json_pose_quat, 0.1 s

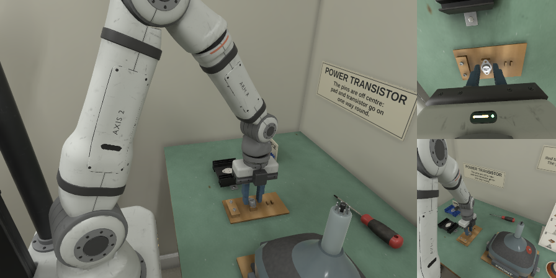R 440 133 796, -1 0 -100, 100 -4 -1, 29. Camera 189 -386 1285, 21 86 -47, 97 -24 -1
{"arm": {"position": [0.440, 0.133, 0.796], "rotation": [0.000, -0.720, -0.694, 0.004], "gripper": 0.029}}

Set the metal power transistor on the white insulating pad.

{"arm": {"position": [0.441, 0.133, 0.795], "rotation": [-0.003, -0.720, -0.694, 0.002], "gripper": 0.025}}
